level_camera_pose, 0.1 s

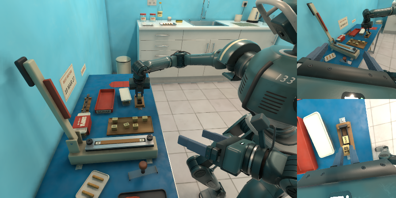R -44 518 834, -3 94 34, 99 -1 11, 19. L 131 320 307, -69 25 69, 72 39 58, 110. Camera 1333, 1 55 83, 100 -2 0
R489630458497594534599499511019 L533580327431525569572539558110

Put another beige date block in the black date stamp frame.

R489631458497594535599499511000
